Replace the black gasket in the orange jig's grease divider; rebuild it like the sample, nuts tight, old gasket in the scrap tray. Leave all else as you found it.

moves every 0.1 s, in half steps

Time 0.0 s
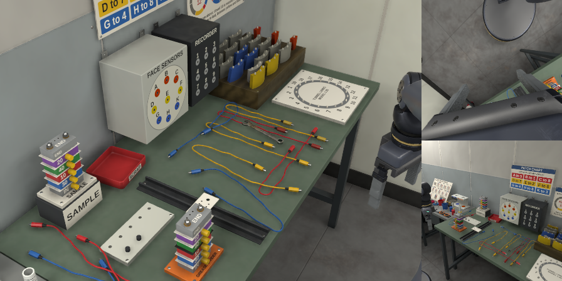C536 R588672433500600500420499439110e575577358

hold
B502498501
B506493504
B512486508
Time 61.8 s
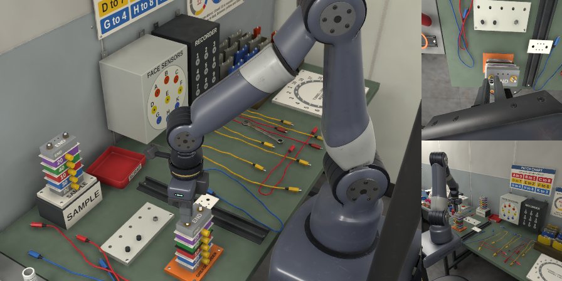C536 R485695439500600500523500597012e546577442

R476482528500562500500
R469492537498584500500
R466498542498596500500
R463500544500600500500
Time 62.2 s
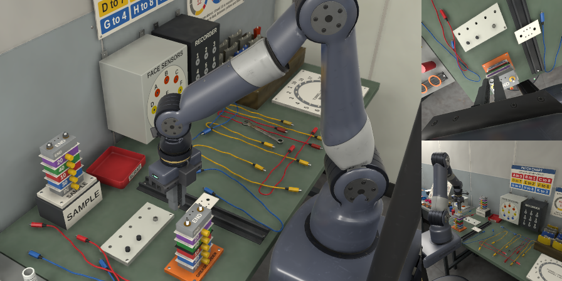C536 R479692446500600500567500574012e542578444

R463500544500600500500
R464498542500600502500
R463498544500602502500
R463502544500600500500
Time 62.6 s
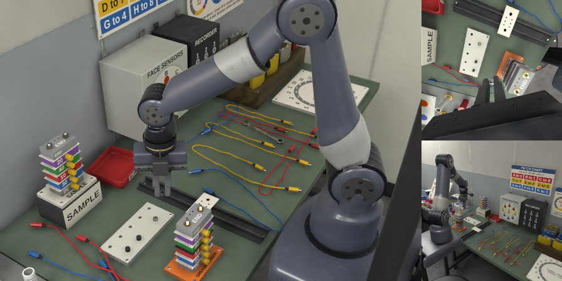C536 R470692456500600500600500498012e536581447

R463506544500602500500
R464514542500602500500
R466530542500598500500
R471560535500580500500
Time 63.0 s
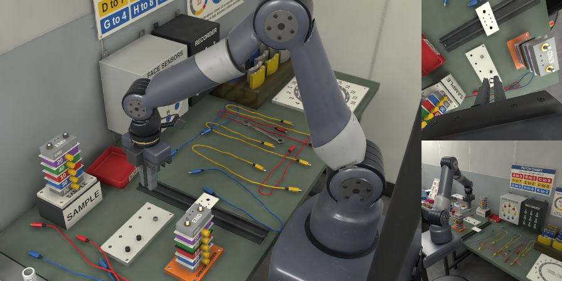C536 R461696466500600500570500429012e527585452

R479586527500560502500
R489600514500534502500
R497606504
R500600500
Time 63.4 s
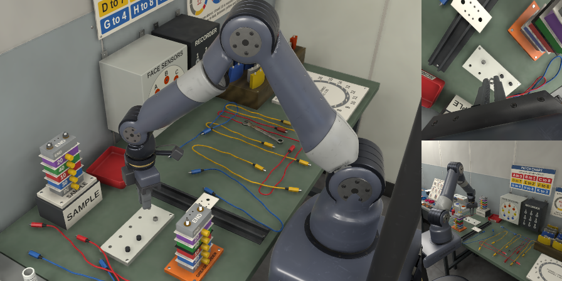C536 R458718469500600499547499412012e513596456

R502588498
R504566501
R502540500
R500524500
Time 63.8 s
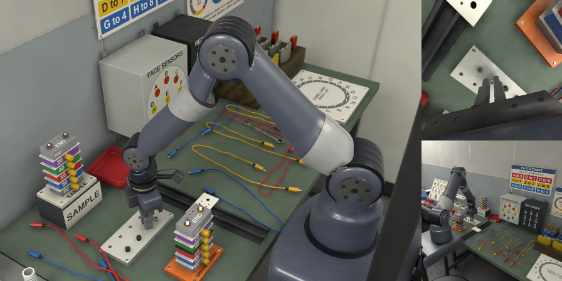C536 R458733469500600500547500412012e505604458

R502516500
R502506500
hold
hold
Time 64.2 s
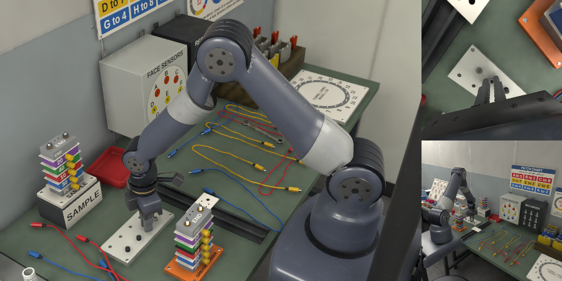C536 R458734469500600500547500412012e504605459

R504506501500500500512
hold
R502502500
hold
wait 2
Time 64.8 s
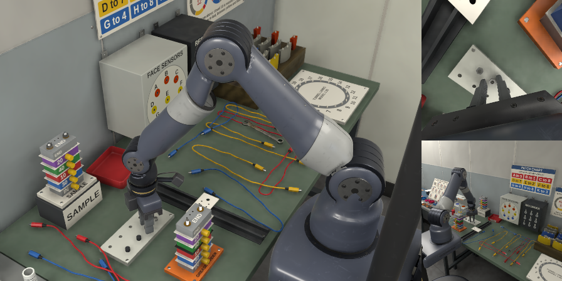C536 R458735470500600500547500412023e504605459

R503494496
R505482497
R502456500
R502426502
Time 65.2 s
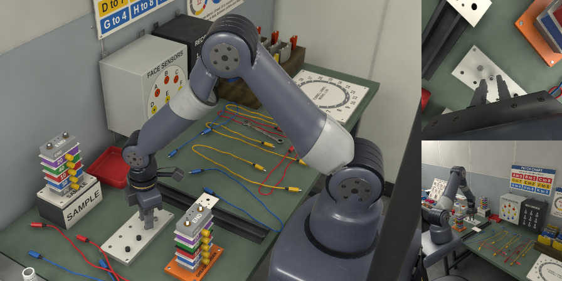C536 R458728469500600500547500412024e506602458

R502406500
R504396501
R507394497503510496500
R514394492503526493500
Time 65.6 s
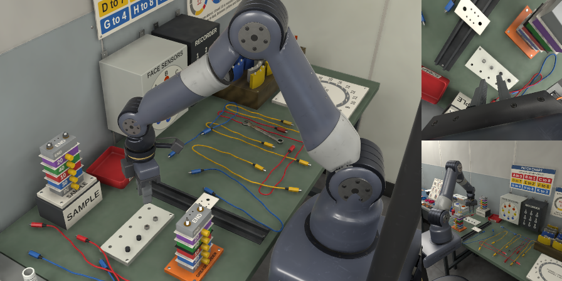C536 R459706469501600501542500409024e518591455

R523410484505550487537
R535436476504576478500
R542462469501592472500
R545480468495596471500
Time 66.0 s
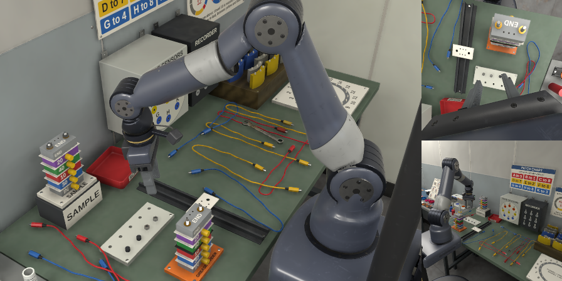C536 R466693463518598497485500401050e524587452

R543490467491596472500
R543494467487596473500
R541498465482596476500
R541498465477596479500
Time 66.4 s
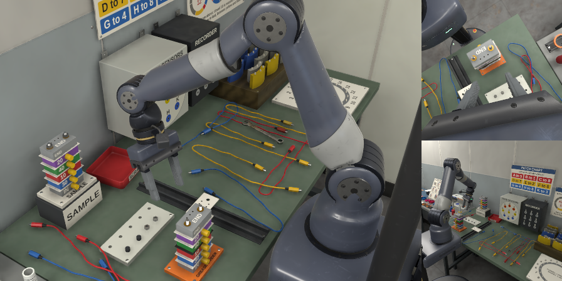C536 R475692455525592469423500437061e525587455

R539496467474596485500
R536496468471594491500
R537496466471596494500
R534496468469596500500
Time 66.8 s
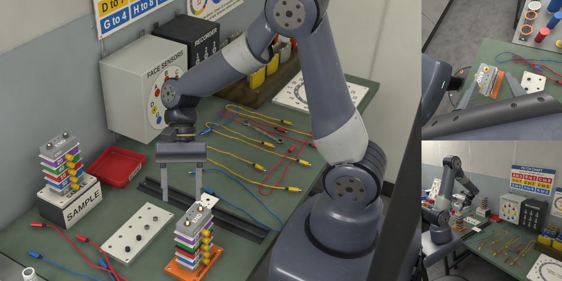C536 R482692449502582443400499496061e535582459

R532500471473588505500
R529506477477576506500
R519520483485552505500
R510538492493526505500
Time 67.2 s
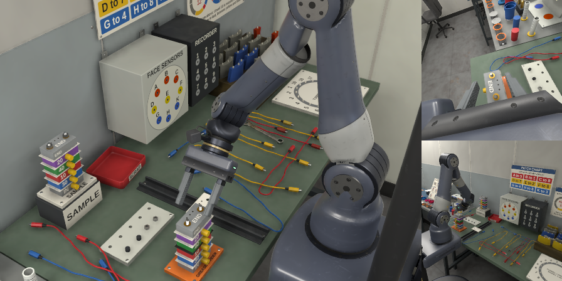C536 R488695443463571440415500552061e545579458

R502544498
R500536502500500500500
R500522500
R500510500
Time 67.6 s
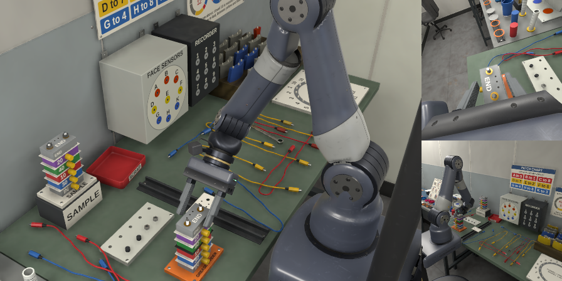C536 R488702443462571440415500553061e538582462

hold
hold
R502498500500500500475
hold
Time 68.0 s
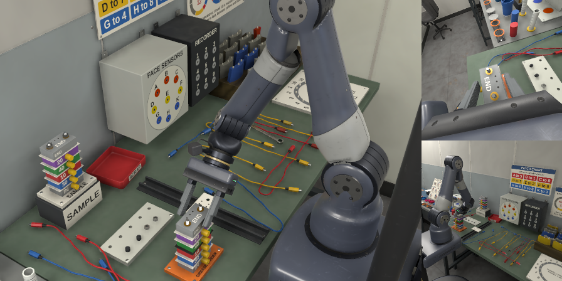C536 R488702443463571440415500553056e537582462

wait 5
R500500500500500500490
hold
hold
hold
R502500500
R502498500
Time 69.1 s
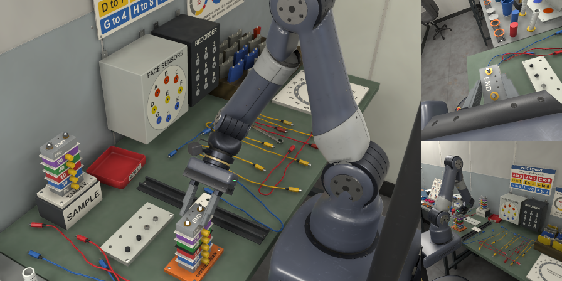C536 R488702443463571440415500553043e537582462

R502490500
R502480500
R502464500
R502452500
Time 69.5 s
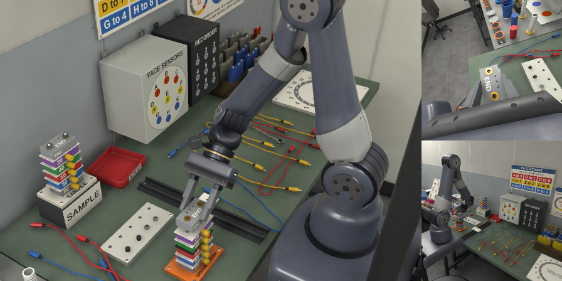C536 R488696443463571440415500553043e542580460

R504452503
R506460509
R514474523
R523488539
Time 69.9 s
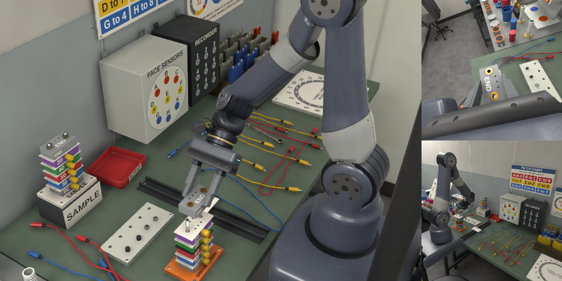C536 R490689447463571440415500553043e550577456

R531496553
R537500562
R540500567
R542500569
